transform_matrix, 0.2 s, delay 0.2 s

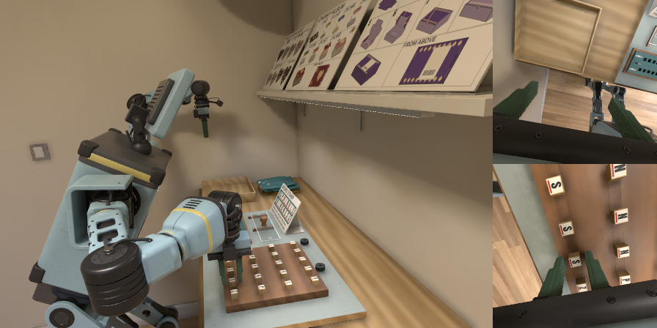R 368 -349 62, 0 1 -100, 100 -1 0, 32. L 358 394 352, 0 0 -100, 0 -100 0, 110. Base. Camera 326 -1093 554, 14 96 -24, 98 -16 -8
right matrix: 0.013 1.000 0.003 0.368 1.000 -0.013 0.007 -0.349 0.007 0.003 -1.000 0.062; gripper: 0.032
left matrix: 1.000 0.000 0.000 0.358 0.000 -1.000 0.000 0.394 0.000 0.000 -1.000 0.352; gripper: 0.110
base: 0.000 0.000 0.000

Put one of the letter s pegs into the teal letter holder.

right matrix: 0.014 1.000 0.003 0.368 1.000 -0.014 0.007 -0.349 0.007 0.003 -1.000 0.056
